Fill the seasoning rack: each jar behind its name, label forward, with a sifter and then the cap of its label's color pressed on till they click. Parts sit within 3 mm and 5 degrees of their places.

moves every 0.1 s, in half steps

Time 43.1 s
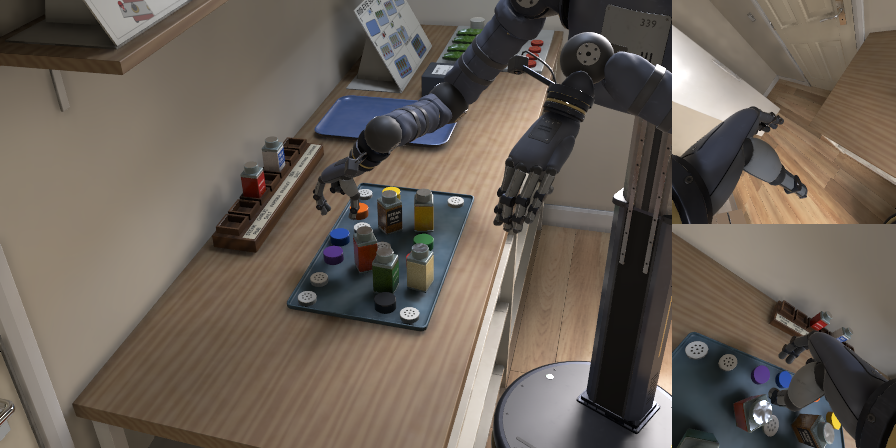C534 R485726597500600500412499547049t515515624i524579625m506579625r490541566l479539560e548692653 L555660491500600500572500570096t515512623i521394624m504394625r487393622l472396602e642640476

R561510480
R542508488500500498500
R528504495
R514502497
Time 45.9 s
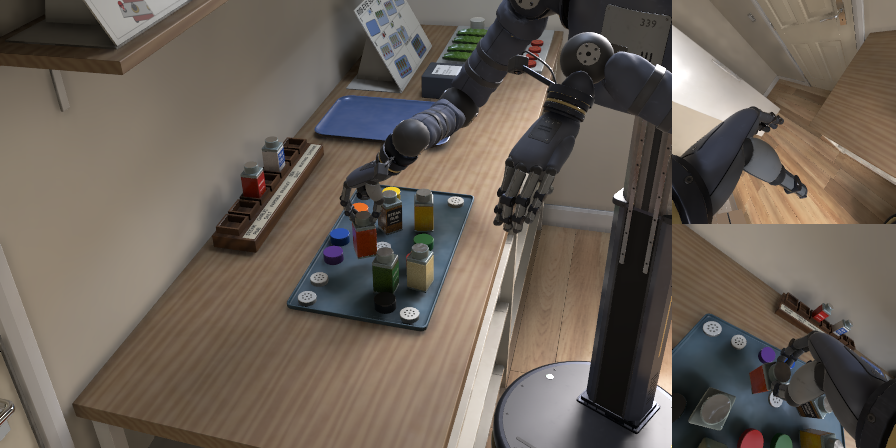C534 R496726593500600500411500546028t515526624i523569625m507569625r490540559l479540554e553695653 L555660491500600500572500570096t515512623i521394624m504394625r487393622l472396602e642640476

R502478500t500515496r500501498l500501498
R500492500
hold
Rm499492498r499501499l500501499
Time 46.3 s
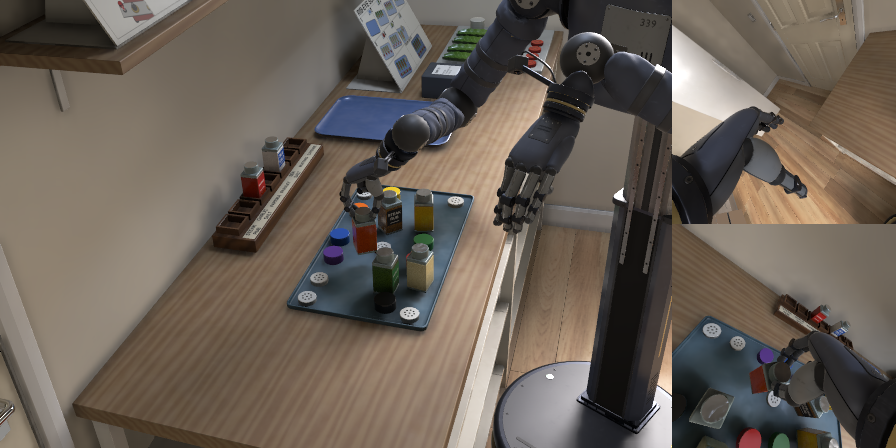C534 R496724593500600500411500546028t515526624i523569625m507569625r490541558l479541552e552695653 L555660491500600500572500570096t515512623i521394624m504394625r487393622l472396602e642640476

R501498504
R495494517
R488488535r500501499l500500499
R482484554500502500500e494482546
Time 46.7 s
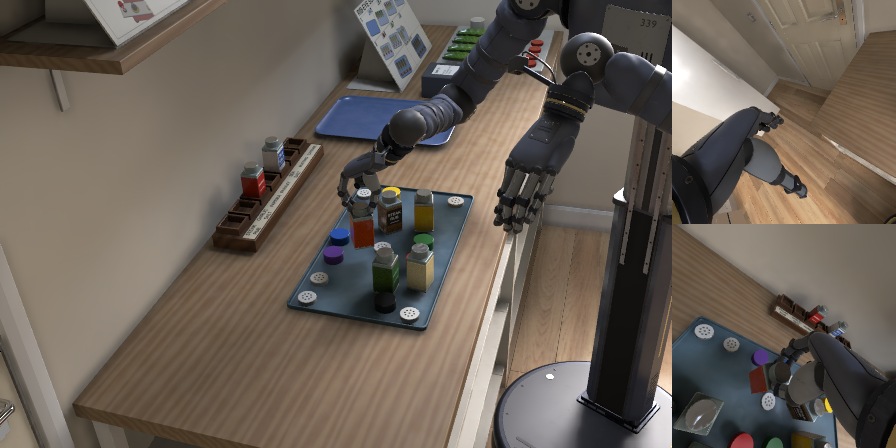C534 R494722598500600500411500546028t515526624i523569625m506569625r490542557l478542551e552694656 L555660491500600500572500570096t515512623i521394624m504394625r487393622l472396602e642640476

R477480570500508500500e496478554
R469476585500512500500
R467472596500512500500
R468472600500512500500
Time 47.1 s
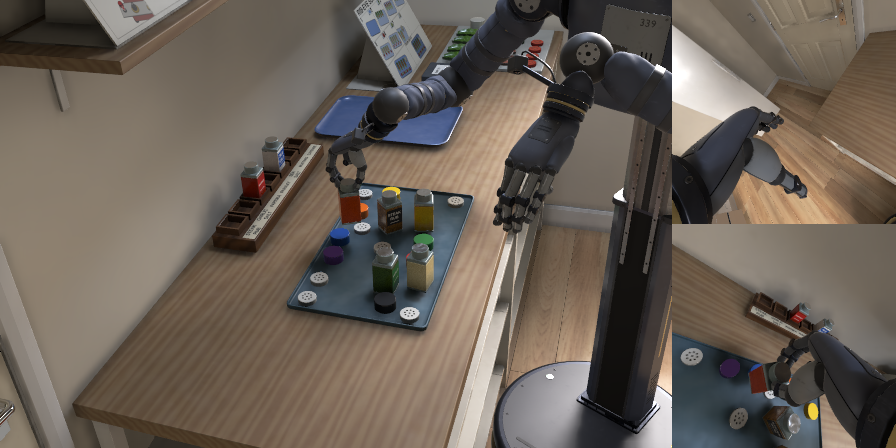C534 R487717618501600500415501553028t515526624i523569625m506569625r490542556l478542551e552688668 L555660491500600500572500570096t515512623i521394624m504394625r487393622l472396602e642640476

R468472598500512500500
R466472598500512502500e508470551
R466470598502512502500e509468549
R466470598502514500500e510472541
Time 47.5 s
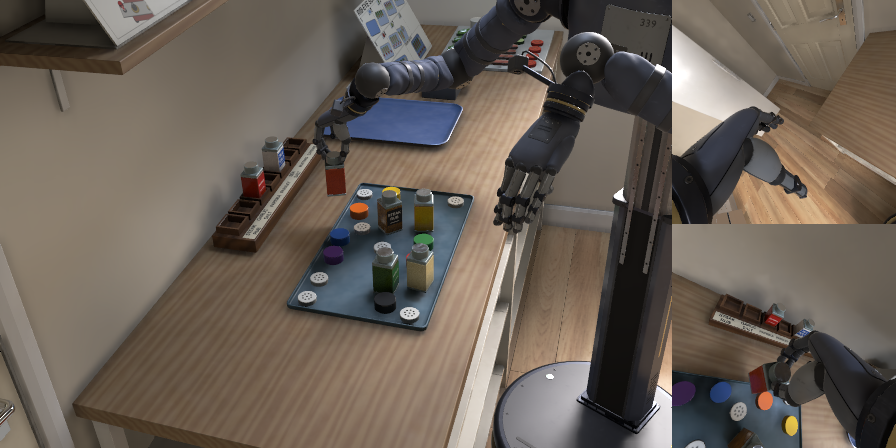C534 R480711639500600500421500561028t515526624i523569625m506569625r490542556l478542551e554682680 L555659491500600500572500570096t515512623i521394624m504394625r487393622l472396602e642640476

R466472600500514500500e511476535
R466472598500512500500e510480531
R468472598502512500500e505480528
R468472598502514502500e502478524
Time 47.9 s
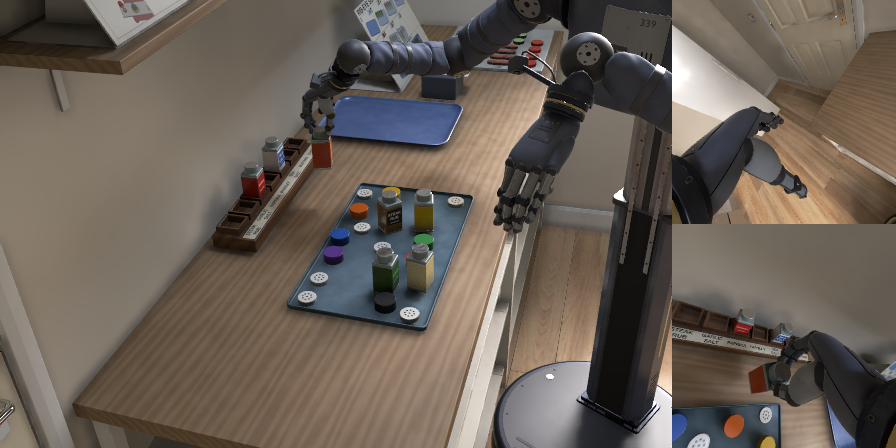C534 R472705661501600500427501568028t515526624i523569625m506569625r490542556l478542551e556677686 L555660491500600500572500570096t515512623i521394624m504394625r487393622l472396602e642640476

R466472600502514502500
R466470598500512500500
R468472598500512500500
R466474598502512502500
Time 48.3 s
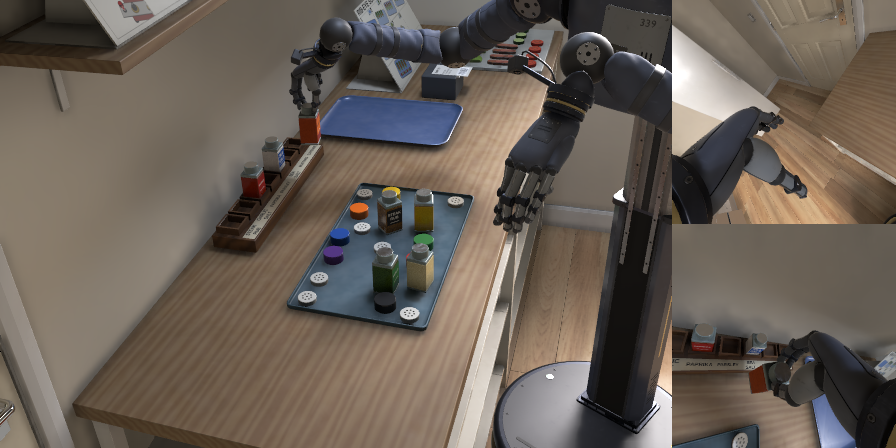C534 R465700682501600499434501575028t515526624i523569625m506569625r490542556l478542551e555673690 L555660491500600500572500570096t515512623i521394624m504394625r487393622l472396602e642640476

R466478600502512502500e484472513
R466492598500514500500e484472511
R467510596502514500500
R470536589502512502500
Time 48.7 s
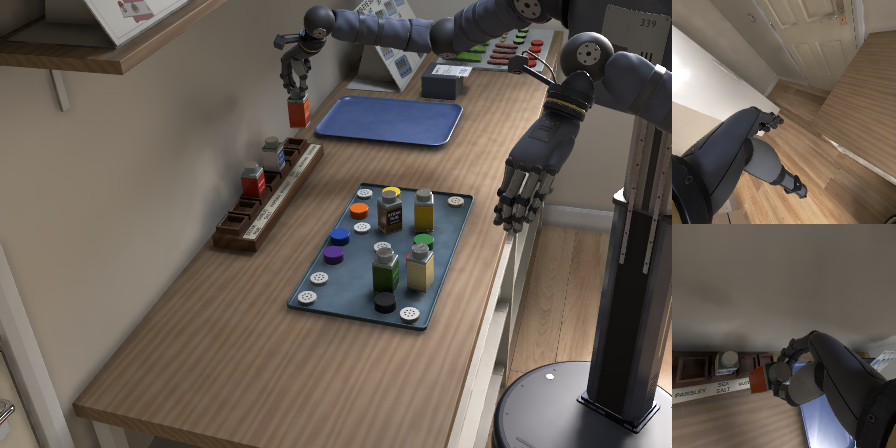C534 R457700704501600499441501581028t515526624i523569625m506569625r490542556l478542551e551667692 L555660491500600500572500570096t515512623i521394624m504394625r487393622l472396602e642640476

R472558581502512502500
R475566572502510502500
R477564563502508502500
R481556552
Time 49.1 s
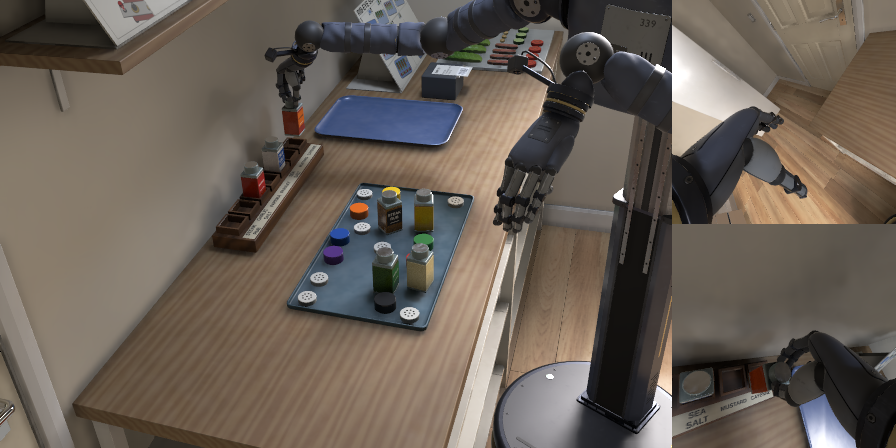C534 R452714719501600499447501585028t515526624i523569625m506569625r490542556l478542551e546666689 L555660491500600500572500570096t515512623i521394624m504394625r487393622l472396602e642640476

R485544541
R489530529
R493520518
R498508509
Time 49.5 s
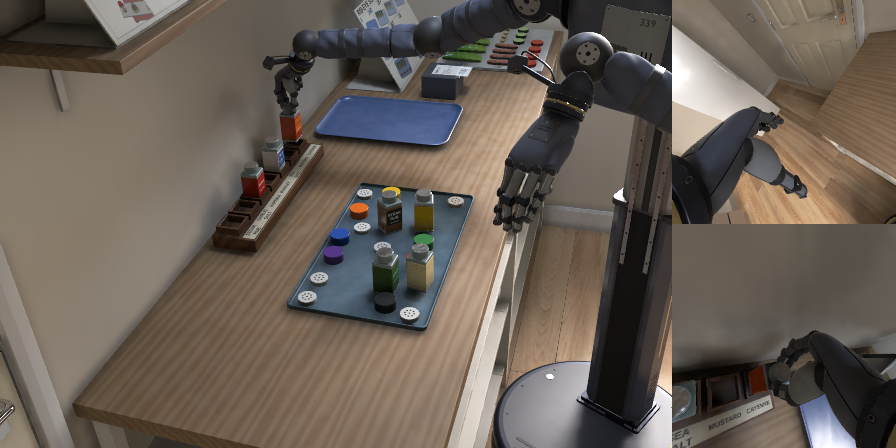C534 R450720725500600500447500585028t515526624i523569625m506569625r490542556l478542551e542665686 L555660491500600500572500570096t515512623i521394624m504394625r487393622l472396602e642640476

hold
hold
hold
hold
R502508500
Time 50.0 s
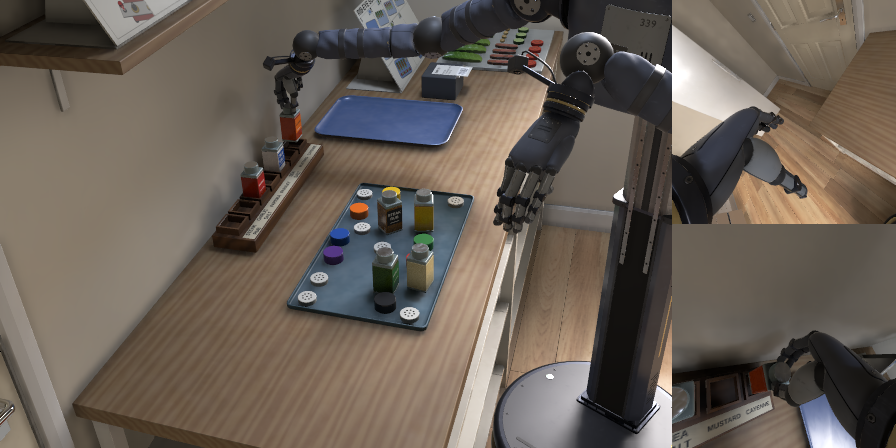C534 R450720725500600500447500585028t515526624i523569625m506569625r490542556l478542551e542665686 L555660491500600500572500570096t515512623i521394624m504394625r487393622l472396602e642640476

R502518500
R502524500
R500524500
R500522500t499515496r500501499
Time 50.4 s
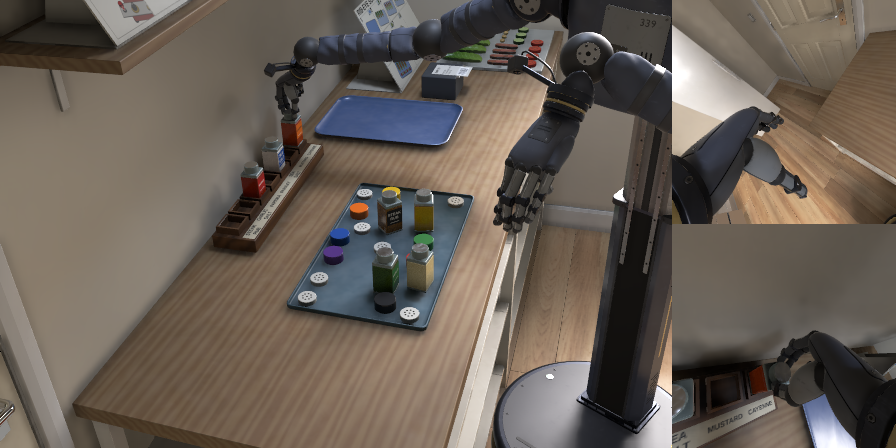C534 R450725725500600500447500585028t515526624i523569625m506569625r490542556l478542551e541666685 L555660491500600500572500570096t515512623i521394624m504394625r487393622l472396602e642640476

R502518500
R502514500
R500510500
R500506500
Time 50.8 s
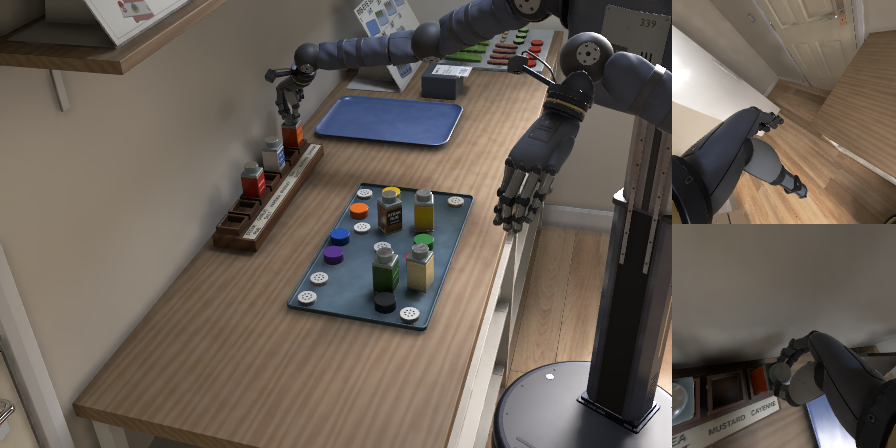C534 R450728725500600500447500585028t514526624i523569625m506569625r490543556l478542551e540666683 L555660491500600500572500570096t515512623i521394624m504394625r487393622l472396602e642640476

R502504500
hold
hold
R500502500t501511498i500495499m500494498
